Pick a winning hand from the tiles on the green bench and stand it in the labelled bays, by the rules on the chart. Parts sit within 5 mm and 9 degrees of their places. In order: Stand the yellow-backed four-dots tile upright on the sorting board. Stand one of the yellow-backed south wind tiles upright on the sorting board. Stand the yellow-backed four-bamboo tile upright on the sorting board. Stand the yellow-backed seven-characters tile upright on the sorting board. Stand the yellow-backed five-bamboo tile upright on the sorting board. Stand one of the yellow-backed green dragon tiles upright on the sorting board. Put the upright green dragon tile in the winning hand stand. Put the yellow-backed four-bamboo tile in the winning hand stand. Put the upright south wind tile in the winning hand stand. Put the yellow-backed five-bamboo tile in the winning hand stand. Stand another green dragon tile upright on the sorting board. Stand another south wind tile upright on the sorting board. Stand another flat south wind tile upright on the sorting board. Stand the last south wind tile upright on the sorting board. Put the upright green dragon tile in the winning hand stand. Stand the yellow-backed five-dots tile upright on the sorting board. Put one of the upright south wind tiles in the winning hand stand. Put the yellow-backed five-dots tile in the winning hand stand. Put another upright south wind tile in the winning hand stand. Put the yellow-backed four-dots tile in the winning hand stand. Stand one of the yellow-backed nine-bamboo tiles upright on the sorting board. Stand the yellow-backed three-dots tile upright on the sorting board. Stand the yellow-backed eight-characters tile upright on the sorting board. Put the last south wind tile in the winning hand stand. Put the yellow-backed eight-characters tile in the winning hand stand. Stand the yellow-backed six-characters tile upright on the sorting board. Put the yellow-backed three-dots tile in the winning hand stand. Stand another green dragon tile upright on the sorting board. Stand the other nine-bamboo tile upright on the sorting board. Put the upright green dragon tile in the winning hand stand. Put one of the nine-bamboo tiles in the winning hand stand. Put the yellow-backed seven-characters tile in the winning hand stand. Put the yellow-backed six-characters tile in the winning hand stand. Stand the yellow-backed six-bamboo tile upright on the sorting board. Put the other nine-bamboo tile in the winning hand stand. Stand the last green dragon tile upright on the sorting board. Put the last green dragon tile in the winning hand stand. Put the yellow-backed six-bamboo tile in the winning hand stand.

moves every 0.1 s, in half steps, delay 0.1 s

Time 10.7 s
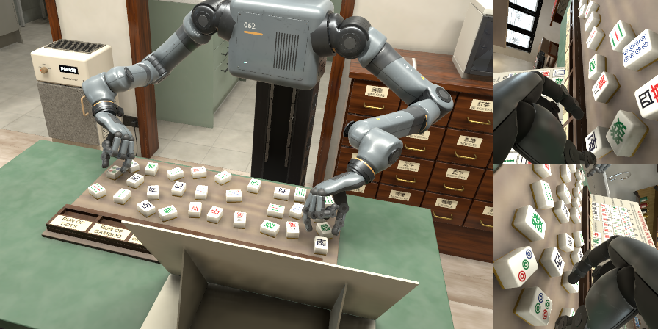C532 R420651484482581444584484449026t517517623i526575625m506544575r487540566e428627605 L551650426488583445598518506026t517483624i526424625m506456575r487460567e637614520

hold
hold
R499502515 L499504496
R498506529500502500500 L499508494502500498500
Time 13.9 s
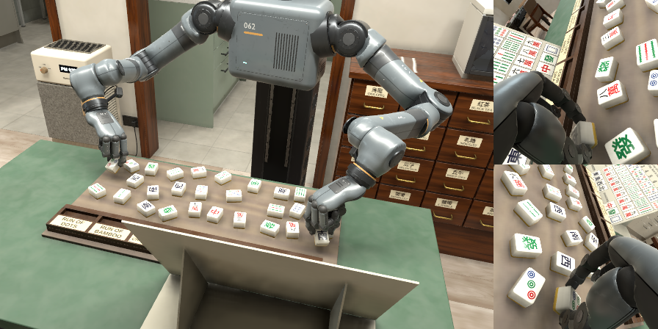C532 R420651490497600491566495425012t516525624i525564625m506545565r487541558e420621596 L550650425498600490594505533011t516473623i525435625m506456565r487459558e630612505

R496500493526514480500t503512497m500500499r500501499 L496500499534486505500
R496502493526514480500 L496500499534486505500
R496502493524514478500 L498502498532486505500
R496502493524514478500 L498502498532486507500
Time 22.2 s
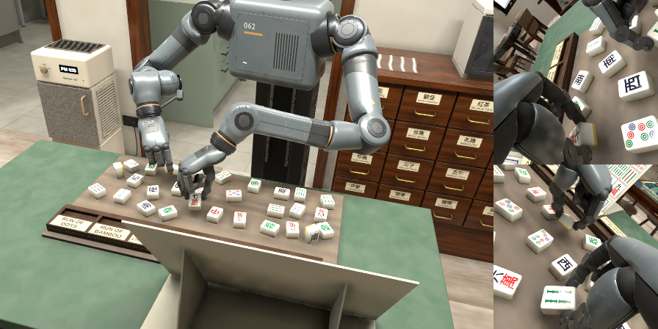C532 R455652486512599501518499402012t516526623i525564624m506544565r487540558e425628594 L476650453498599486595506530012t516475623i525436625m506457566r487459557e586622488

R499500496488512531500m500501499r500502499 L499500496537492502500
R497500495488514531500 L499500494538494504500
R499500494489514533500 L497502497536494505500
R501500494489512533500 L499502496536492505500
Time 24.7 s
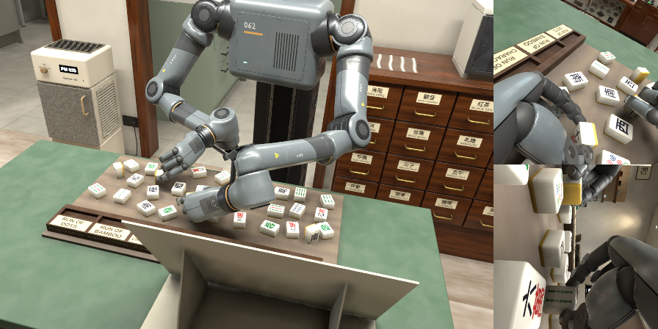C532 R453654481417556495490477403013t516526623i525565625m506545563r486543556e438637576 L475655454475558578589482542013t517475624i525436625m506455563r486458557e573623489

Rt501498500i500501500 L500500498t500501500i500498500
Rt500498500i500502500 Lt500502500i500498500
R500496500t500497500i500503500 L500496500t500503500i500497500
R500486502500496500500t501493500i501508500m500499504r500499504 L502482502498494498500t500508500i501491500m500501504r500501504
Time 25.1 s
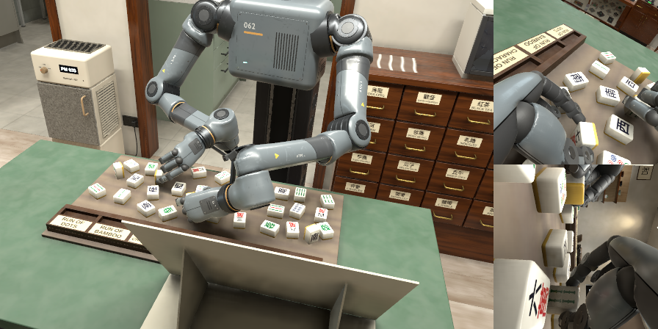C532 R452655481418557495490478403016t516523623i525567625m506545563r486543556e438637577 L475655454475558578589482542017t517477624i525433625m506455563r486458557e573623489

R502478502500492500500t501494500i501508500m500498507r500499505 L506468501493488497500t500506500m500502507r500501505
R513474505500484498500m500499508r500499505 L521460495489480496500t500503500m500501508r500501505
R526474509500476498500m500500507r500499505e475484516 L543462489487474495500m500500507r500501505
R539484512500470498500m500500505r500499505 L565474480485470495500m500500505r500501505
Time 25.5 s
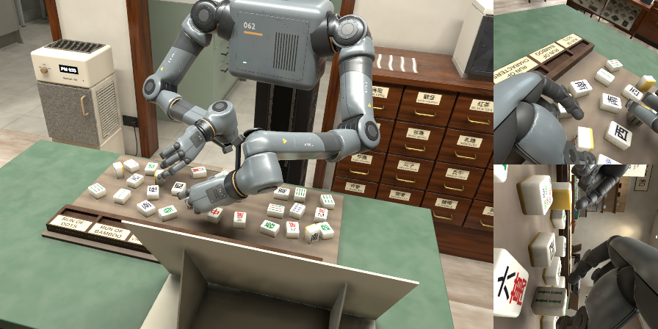C532 R454650482419557487499478403025t517517623i526575625m506543570r487542561e436636578 L478649453468563570583482553026t517483624i526425625m506457571r487459562e580625490

R552494513502468498500m500500503r500499504 L582490472484470493500m500500503
R567500516502466498500 L589498468486470491500
R580500518500466498500 L589498466488470490500
R586500518500466498500m500500501r500500501e498498502 L589496468488470490500
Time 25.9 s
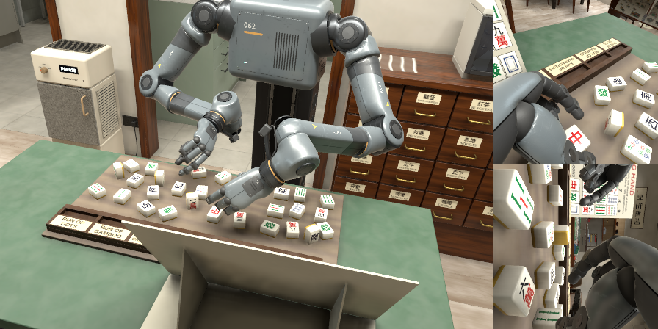C532 R467649484425558468523478405026t517517623i526575625m506544574r487540566e432634582 L496646446458573553567486573026t517483624i526424625m506456574r487460566e598627495

R586502520502466498500e498498498 L587498469487470488500
R580504518502466498500 L585504469489472488500
R571508515502468498500 L580510470489472486500
R556516512502472498500 L566520475489470486500
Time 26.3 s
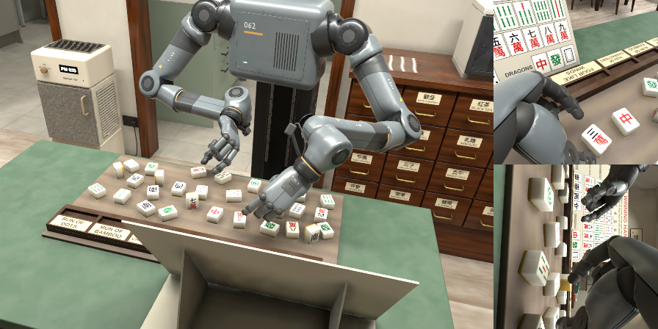C532 R486650488437560451546478414026t517517623i526575625m506543575r487540567e432634583 L515647438454581536547488587026t517483624i526424625m506456574r487460566e612626503

R543520509502478498500 L551530483489470486500
R528516506502486500500 L534526488491476488500
R515510503500492500500 L517514494494482491500
R507506503 L508508498497488495500
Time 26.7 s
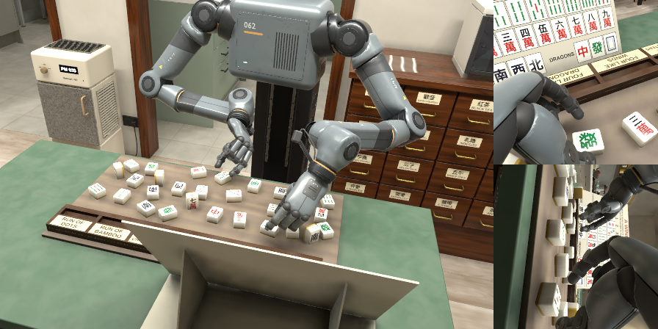C532 R495653489445560443558478421026t517517623i526575625m506543575r487540567e432633583 L526652434456588520527492596026t517483624i526424625m506456574r487460566e618627509

hold
R500500500
hold
R500502498t500503500i500497500 L500502500t500497500i500503500
R498510498502498500500t500508500i499492500 L500514498500502500500t500491500i499509500
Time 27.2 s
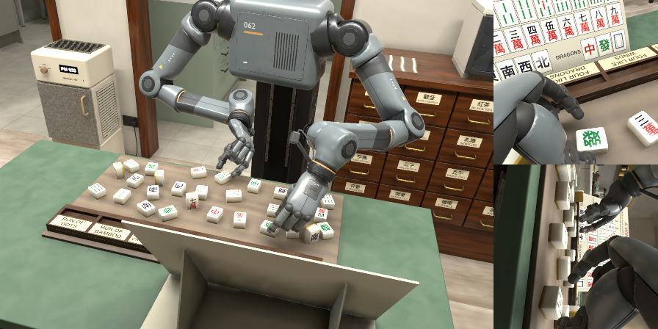C532 R496653490445560442559478422026t517517623i526575625m506543575r487540567e432633583 L526653434457588518524492597026t517483624i526424625m506456574r487460566e618628510

R498518498t500511500i499489500 L500526498t500498500i500502500
R500520500502498502500t501502500i500498499 L500526500t501494499i500506499m500500499r500500499
R500514500t501506499i500494498m500500498r500500498 L500520500t500497500i499504500m500500501r500500501
R500508500t501500500i500497499m500501500r500500499 Lt500496500
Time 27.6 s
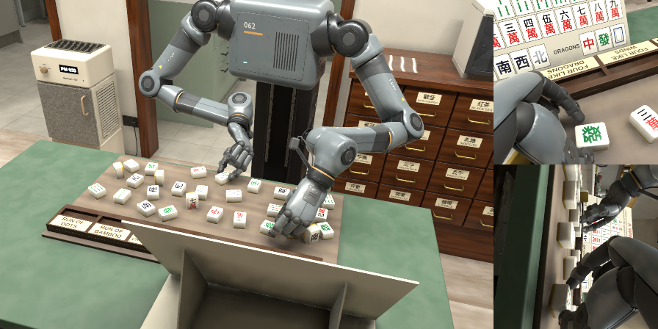C532 R495657489446561442560479422014t517525623i525567625m506543575r487540567e432633584 L526657433457588518524492597018t517478624i526430625m506456574r487460566e618629511

Rt500505499i499492499m500500498r500500499 Lt500497500i500504500m500500501r500500501
Rt501510498i499488498m500500497r500500497 L500502500t500498499
Rt501511498i499488497 Lt501493499i500508498m500500498r500500498
Rt502512498i499488497m500500497r500500497 Lt501489497i499512496m500500497r500500497
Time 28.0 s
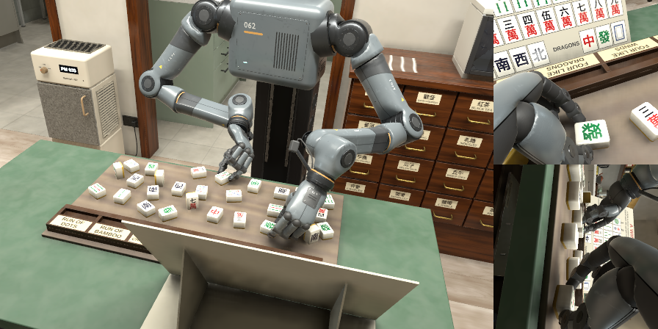C532 R496658489446561442560480423012t516525623i525565624m506544573r487540565e432633584 L526658433457588518524492597013t517475624i525434625m506456575r487460567e617629511

R500498500502500500500m500500497r500500497 L500498500t501488497i499512496m500500497r500500497
R498480498505500495500t502512497m500500497e494496491 L498478500499500494500t501486497i499513496m500500497r500500497
R497458497510500490500i499488496m500500497r500500497e491492486 L497456503493502487500m500500497r500500497
R493446495517500482500e490490484 L495446505487502478500t503487497m500500497r500500497
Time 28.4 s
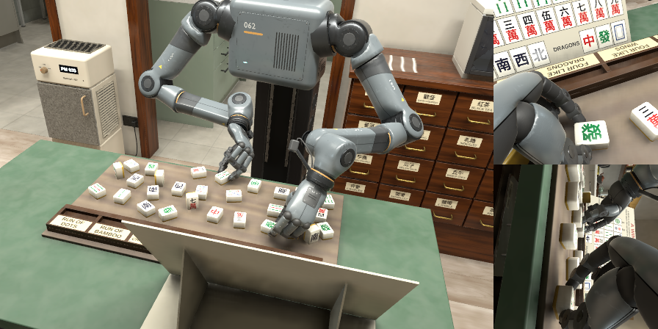C532 R495656489447563443559480422012t516526623i525564625m506544569r487541561e431633583 L526657433458589518524492597012t516474623i525435625m506456572r487460564e617629510

R490448490522500477500m500500497r500501497e488488482 L494448510483500471500m500500497r500500497
R484466485525500474500 L493468514483500467500
R478486482527500474500 L492488518485502467500m500500497r500499497
R473496477525500474500t503512497m500501498r500501499 L491496523485502467500
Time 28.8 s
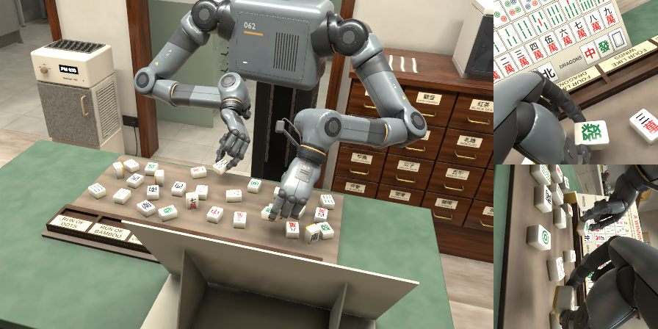C532 R493647487458579455557483419012t516525623i525564625m506544566r487541558e428630579 L526647435477597507524498597011t516474623i525435625m506456568r487460560e616625504

R469498472525500474500 L489498527483500467500m500500497r500499498
R464500467525500474500 L488498531483500467500
R459498464525500474500 L487498534483502467500m500499498r500499499
R455498461527500474500 L486500538483502469500
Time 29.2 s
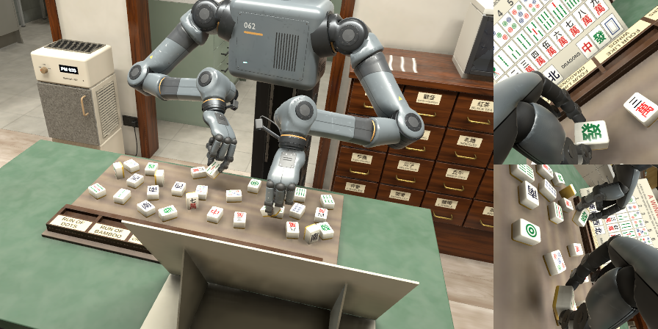C532 R487647482475593472554489417012t516525623i525564625m506545564r487542557e424625577 L524646440503600494524505597011t516474623i525435625m506456565r487459558e611624499

R450500458527500474500 L485500542483500469500
R450500458525500472500 L485500542483500467500
R450500458525500472500 L487502542483502467500
R452500459525500474500 L486502540483502467500e456496479
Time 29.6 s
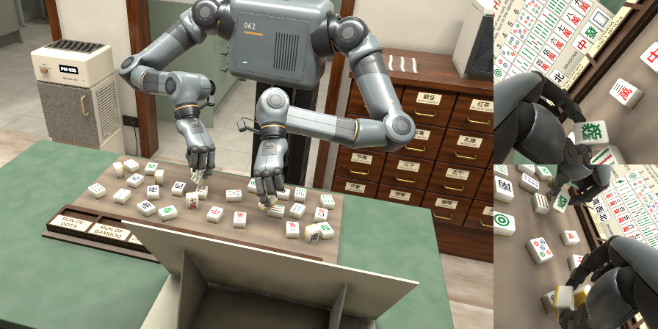C532 R477647473495599491552495415012t516525623i525564625m506545564r486542557e419619572 L522646449527594481527512596012t516474623i525435625m506455564r487458557e603624494

R457500460525500474500 L488502537485500468500e455496479
R464502467524500476500 L486502532486502472500e455514500
R472502475520500479500 L489502525487502476500e450570560
R475502479518500480500 L493504524489500476500e452580580
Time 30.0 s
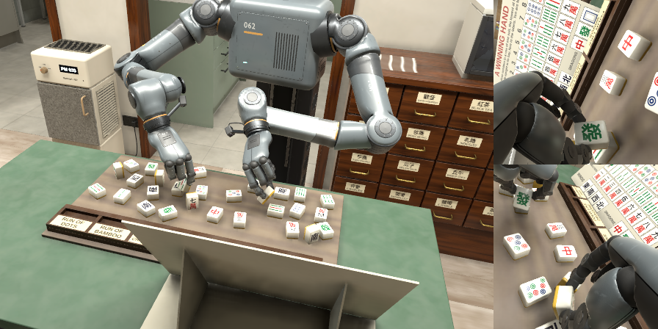C532 R468648465514598510552501415012t516525623i525564625m506545564r486542557e419614564 L520646456547582469532517593012t516474623i525435625m506455564r487458557e594625492

R473506479520500479500 L495508524486498472500e457556565
R475512477524500476500 L492512520481500469500e464538549
R479522478525500474500 L494524518481502467500e472528541
R482526481525500476500 L495528513483502469500e479522535
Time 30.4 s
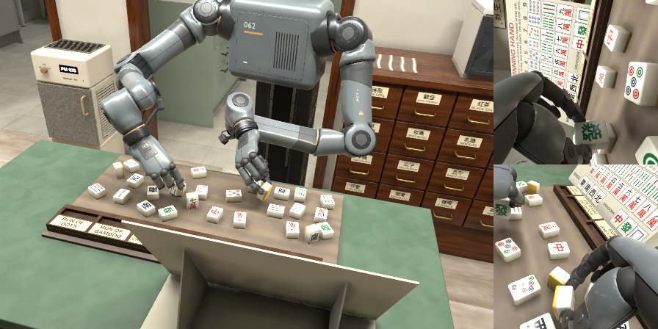C532 R463649461530592526553506415012t516525623i525564625m506545564r487542557e421612556 L519647461563567460535521591012t516474623i525435625m506455564r487458557e584638506

R487522488522498479500 L496524511486500474500e482516531
R492514493515498484500 L497516507488500480500e487512523
R498512498507500492500 L499514504494500489500t504487497r500499499e494510520
R500514500502502500500 L498512502e498508519
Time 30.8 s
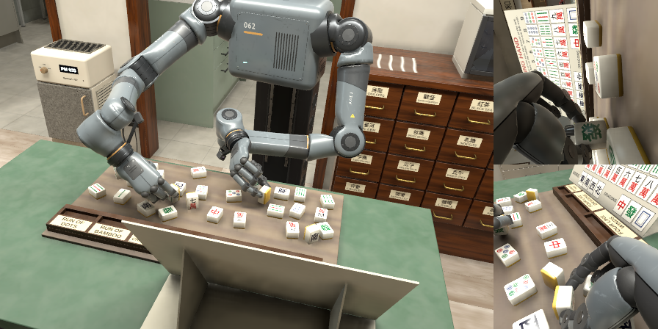C532 R460653458544580540555511417012t516525623i525564625m506545564r487542557e426612547 L518651463574548454540523589012t516474623i525435625m506455564r487458557e580642513

R500512500 L500510500e500508518
R500508500t504512497i499488496 L502508500e501508516
R500504500 L500504500
L500502500
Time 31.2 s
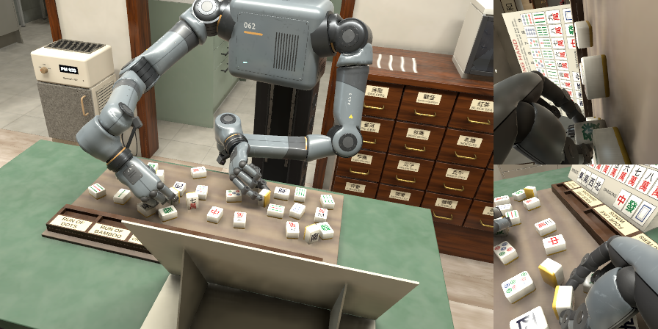C532 R460656458545580541555512417012t516525623i525564625m506545564r487542557e427612547 L518654463575547453540523588012t517474623i525435625m506455564r486457556e579644517

hold
hold
R500502500t501509498i499492497 L500502500t502491498i499509497e500502508
Rt501503500i500498500 Lt501497499i500503499e499504515
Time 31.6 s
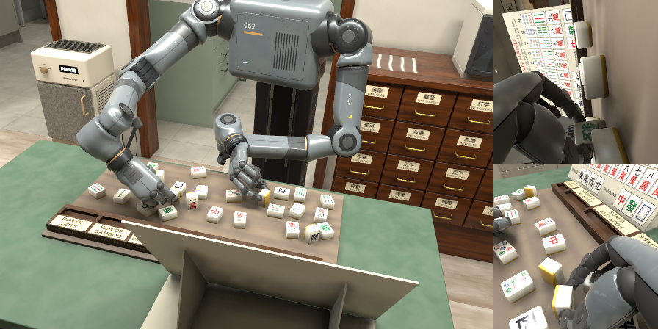C532 R460656458545580541555512417013t517525623i525564625m506545564r487542557e427612547 L518654464575547453540523588012t517474623i525435625m506455564r486457556e579644517

Rt500499500i500501500 Lt500501500i500499500
R500500500t500499500i500501500 Lt500502500i500499500e499506515
R500498500t500498500i500502500 L500500500t500502500i500498500
R500496500t500498500i500502500 L500496500500502500500t500502500i500498500
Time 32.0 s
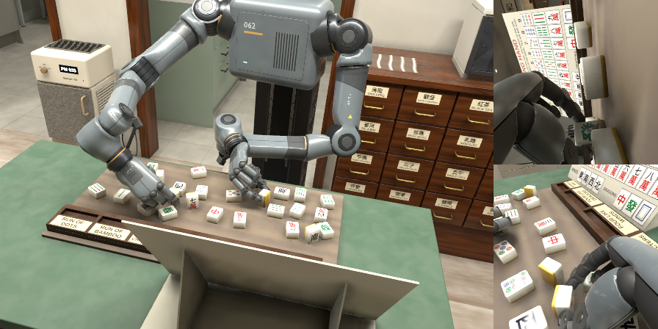C532 R460656458545580541555512417015t517523623i525565625m506545564r486542557e427612547 L518654464575547453540523588015t516475623i525433625m506455564r486457556e579645520

R500484500500498500500t500496500i500506500m500499502r500499502 L502484500504508507500t501505500i501495500m500501502r500501502e510506516
R500470502t500497500m500500506r500499505 L504474501509512514500m500500506r500501505e517510531
R501462504497496503500m500498507r500499505 L504468501512518520500t500503500m500501507r500501505e526508525
R501462504495492505500i500502500m500499507r500499506 L504470501515522523500m500501507r500501505
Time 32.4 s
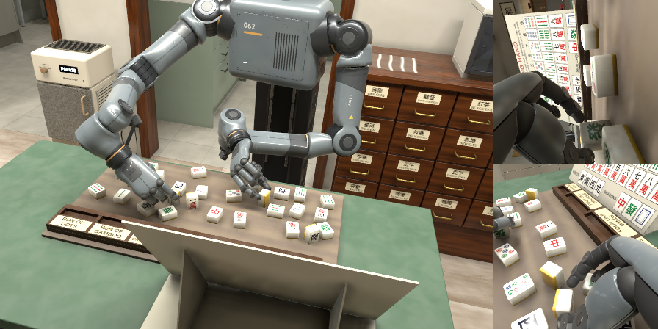C532 R460653458544580541555512418021t517520623i526571625m506544566r487541559e426611547 L518651463570552452544522587021t517479623i526429625m506456566r487458558e581646524

R499476506495490505500m500500505r500499505 L506480501517524523500m500500505r500501505
R498492509493488506500m500501504 L508492498519526520500r500501504
R497498513492486508500r500500502 L506496499518526519500m500499502r500501503
R495498515490482508500 L506498499518526519500r500501502
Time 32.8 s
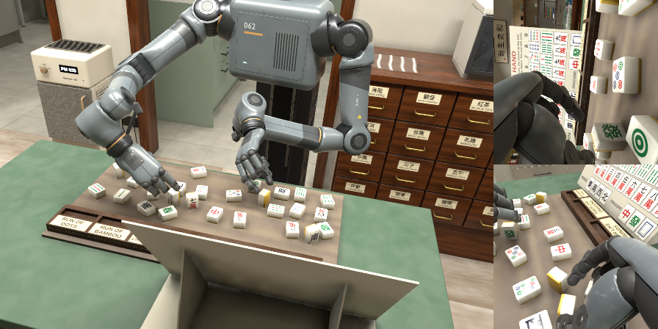C532 R460648460538583540561510421022t517519623i526572625m506544574r487540565e424610547 L518648463550569449556519581022t517481623i526428625m506456574r487459565e590647527

R494498518488480509500r500500501 L506498499518528517500m500500501
R494498520484478512500 L505498497518530515500
R493496524482476512500 L505498497517530513500
R491496526482476510500 L506498499517532511500
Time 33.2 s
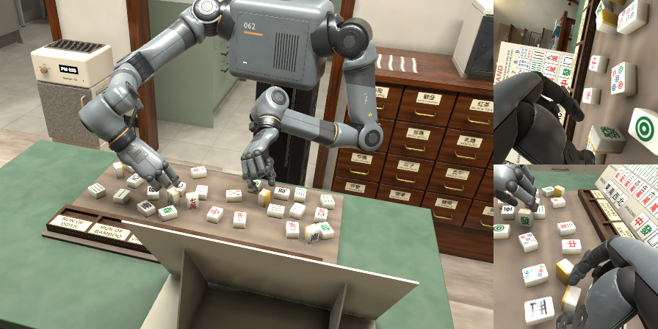C532 R458648463525590536571508430022t517519623i526573625m506544575r487540567e423609550 L519648463530582451570517570022t517481623i526428625m506456575r487460566e599645530

R492498528481474508500 L506496499516534509500
R490498529481474508500 L503498497516534507500
R492498528481474508500 L503498497513534505500
R489498527481474506500 L503498497513534503500
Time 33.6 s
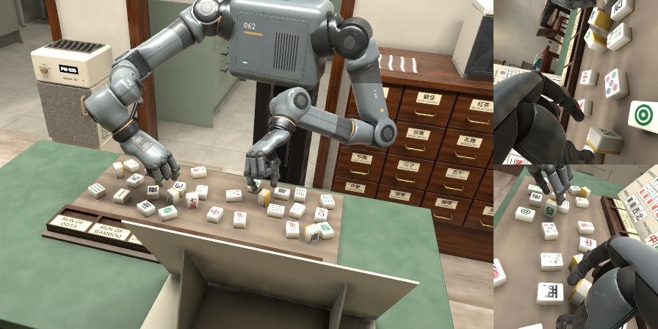C532 R456647469513596526583504444022t517519623i526573625m506544575r487540567e419610556 L519647462512589456584514552022t517481623i526428625m506456575r487460566e608642529

R489498527480476504500 L504500499513534501500
R491498526482478504500 L503500497511536502500
R493498524484480503500 L502500498509538502500
R492500520486482501500 L502500500506538501500
